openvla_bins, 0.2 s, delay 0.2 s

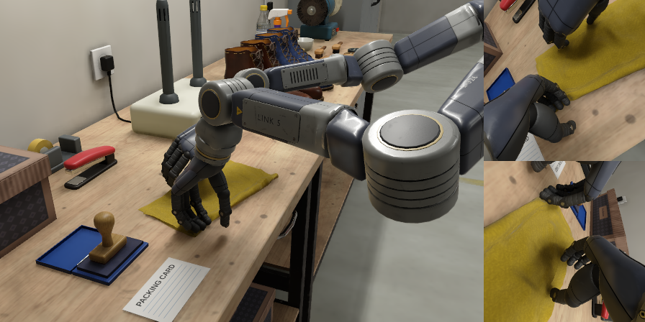R -111 41 953, -39 74 55, -51 32 -80, 51, tips 15 14 125, 21 79 125, 4 80 125, -13 80 122, -28 82 109. L -50 105 810, 27 92 27, 82 -8 -57, 28, tips 15 -25 124, 21 -68 126, 4 -68 125, -12 -69 122, -27 -71 109. Camera 466, 0 -90 -43

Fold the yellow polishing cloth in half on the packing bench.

128 128 128 128 128 128 134 128 128 128 128 128 128 128 128 128 128 128 128 128 128 128 128 129 128 128 128 128 75 128 128 128 128 128 128 128 128 128 128 128 128 128 128 128
